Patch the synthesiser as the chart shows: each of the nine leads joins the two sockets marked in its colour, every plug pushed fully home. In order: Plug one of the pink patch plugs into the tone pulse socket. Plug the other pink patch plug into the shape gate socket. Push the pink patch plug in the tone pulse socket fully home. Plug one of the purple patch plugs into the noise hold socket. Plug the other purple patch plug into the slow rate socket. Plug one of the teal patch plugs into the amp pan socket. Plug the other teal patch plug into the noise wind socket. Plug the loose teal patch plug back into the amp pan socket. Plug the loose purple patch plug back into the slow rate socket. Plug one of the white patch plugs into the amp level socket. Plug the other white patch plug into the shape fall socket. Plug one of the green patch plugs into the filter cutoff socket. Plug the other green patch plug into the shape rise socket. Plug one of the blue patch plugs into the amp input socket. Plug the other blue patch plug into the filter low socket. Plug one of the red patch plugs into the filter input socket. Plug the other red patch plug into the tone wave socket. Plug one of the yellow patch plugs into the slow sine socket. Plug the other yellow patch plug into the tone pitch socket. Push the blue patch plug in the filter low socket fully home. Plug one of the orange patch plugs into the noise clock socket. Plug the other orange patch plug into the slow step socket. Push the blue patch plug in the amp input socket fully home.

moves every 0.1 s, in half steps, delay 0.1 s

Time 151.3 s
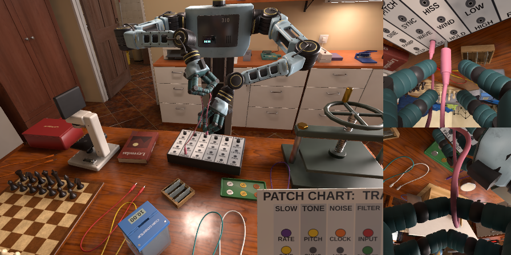C534 R512582422533582453582500558000t519497609i519506609m481504610r481495609e430540491 L510619425446576464558504419020t519518631i519482631m481483631r481518631e612560463

Lt500496500i500504500m500505500r500496500
Lt500496500i500504500m500505500r500496500
Lt500496500i500504500m500505500r500496500
Rm500481479 Lt500496500i500504500m500505500r500496500
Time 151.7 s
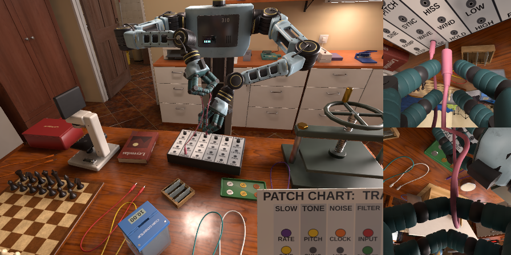C534 R512582422533582453582500558000t519497609i519506609m481504610r481495609e430540491 L510619426446576464558504419010t519513631i519487631m481488631r481514631e612560463

Lt500501500i500499500m500505500r500496500
R503500502i500481481 L502498504m500505500r500496500
R506504501 L510498506m500505500r500496501
R522516499 L538498514498500499500m500506500r500496500
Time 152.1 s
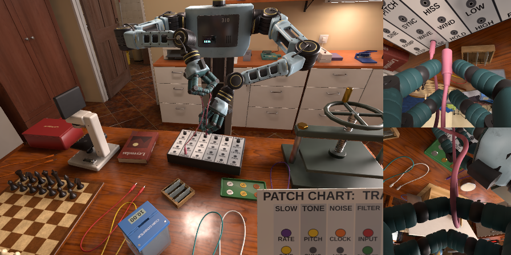C534 R512582422533582453582500558000t519497609i519506609m481504610r481495609e430540491 L510619426446576464558504419010t519513631i519486631m481494631r481509631e612560463

R539528498 L570498524r500494500
R555540499 L598500532496500495500r500493499e585482534
R562550498 L608506539r500492499e591478542
R554560500 L589528531496502495500t500495498i500508497m500512494r500489495
